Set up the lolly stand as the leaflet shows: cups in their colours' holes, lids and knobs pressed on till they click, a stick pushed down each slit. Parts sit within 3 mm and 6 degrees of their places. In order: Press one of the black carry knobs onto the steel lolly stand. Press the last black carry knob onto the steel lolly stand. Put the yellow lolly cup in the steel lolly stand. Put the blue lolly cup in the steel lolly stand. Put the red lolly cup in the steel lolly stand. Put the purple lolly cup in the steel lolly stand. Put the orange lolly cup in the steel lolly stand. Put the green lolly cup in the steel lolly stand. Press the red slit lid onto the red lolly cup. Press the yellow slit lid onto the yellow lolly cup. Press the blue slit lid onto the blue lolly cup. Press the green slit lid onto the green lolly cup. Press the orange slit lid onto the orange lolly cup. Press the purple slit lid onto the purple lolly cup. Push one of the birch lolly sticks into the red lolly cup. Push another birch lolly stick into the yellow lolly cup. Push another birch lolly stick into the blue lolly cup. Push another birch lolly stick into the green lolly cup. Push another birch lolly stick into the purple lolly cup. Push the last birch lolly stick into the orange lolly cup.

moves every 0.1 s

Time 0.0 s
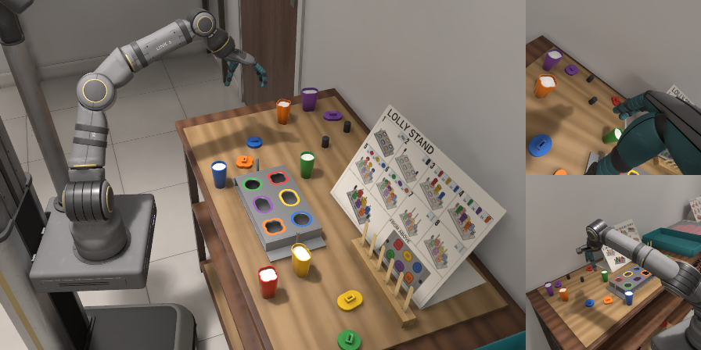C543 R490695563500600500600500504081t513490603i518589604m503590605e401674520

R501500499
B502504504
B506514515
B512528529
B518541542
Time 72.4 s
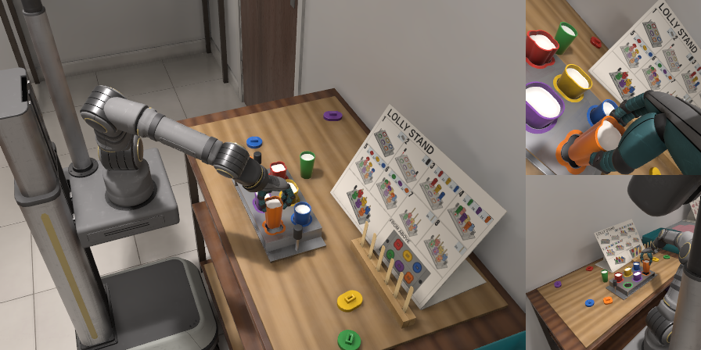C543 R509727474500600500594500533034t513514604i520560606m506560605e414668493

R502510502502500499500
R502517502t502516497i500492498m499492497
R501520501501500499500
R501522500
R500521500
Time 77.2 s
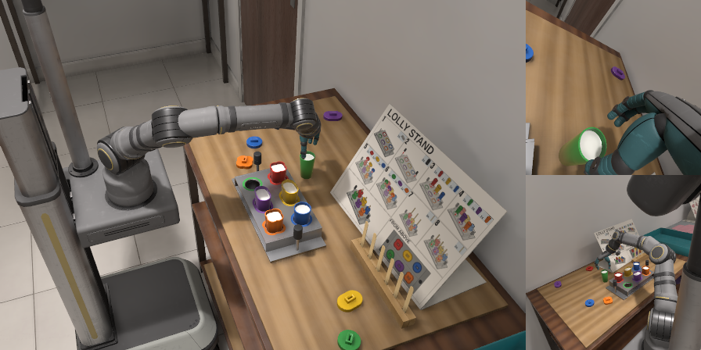C543 R534731535500600500543500590055t513505605i520573605m506573605e449683497

R499519500i500495500m500495500
R499525499t500504500i500495500m500495500
R500524500t500504500i500495500m500495500
R500519499t500504500i500495500m500495500
R500513500t500504500i500495500m500495500
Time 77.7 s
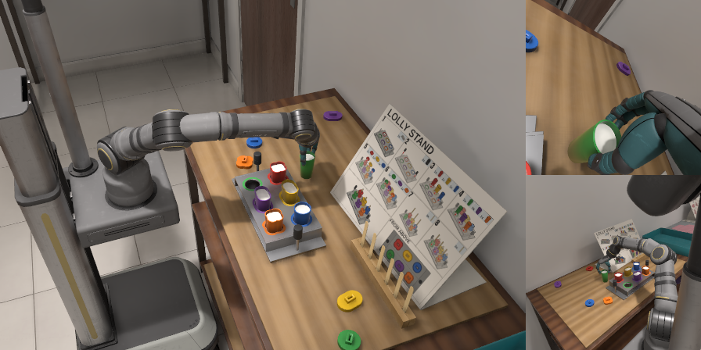C543 R534739535500600500543500590041t513511605i520565606m506564605e449685496

R500507500t500504500i500494500m500495500
Rt500499500i500494500m500500499
Rt500504499i499498499m500498499
Rt500511499i499497499m500496499
Rt501515498i499496499m500494499
R500499500t501511499m500495499
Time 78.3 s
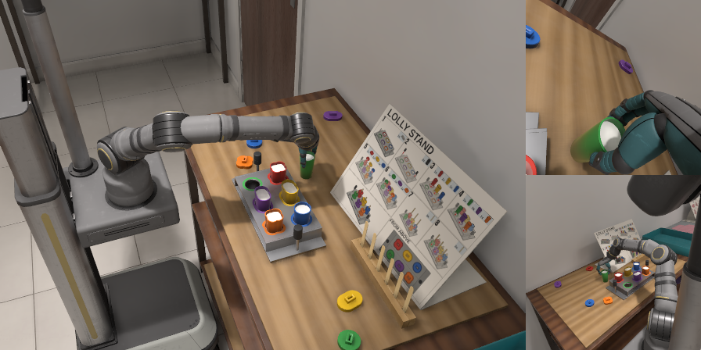C543 R534741535500600500544500590036t513513604i520562605m506562605e449685495

R500492500t501511498i499494499m500494498
R500483500
R498468499t501512498
R495457497
R487448493t501513498e484484501
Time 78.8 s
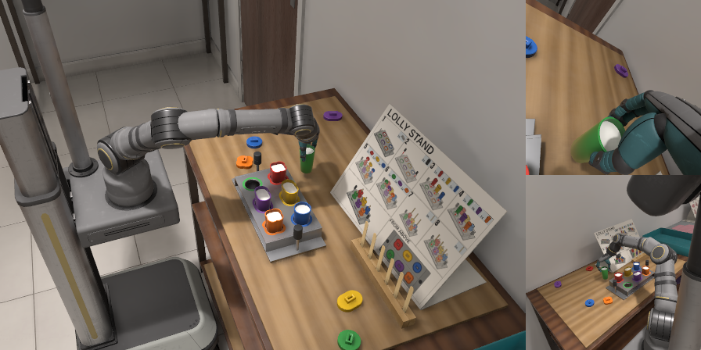C543 R533733535500600500544500590036t513513604i520562605m506562605e448683496

R478445488t501514498m500493499
R467450482t501515498i499493499
R457459477t501516497i499492499m499492498
R449473472
R444486470
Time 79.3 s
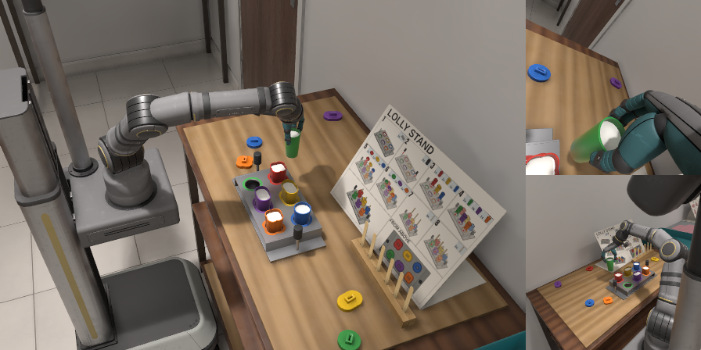C543 R520714527500600500544500590035t513514604i520562606m505562605e433673495

R443502469e441479496
R444514471e444485498
R452526474
R461533479
R474533486
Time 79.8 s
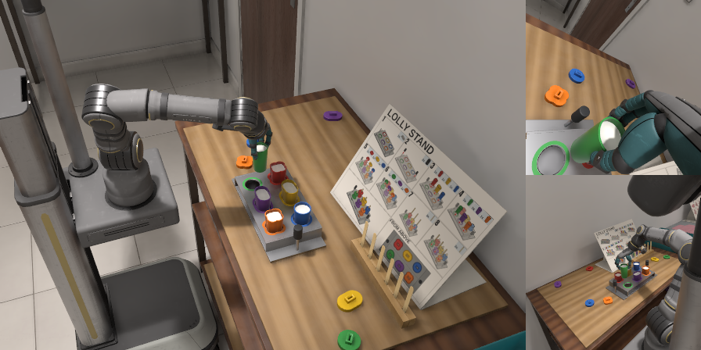C543 R499719516500600500544500590035t513514604i520562606m505562605e412667494

R485529492
R494518497
R498510499
R500503500
hold
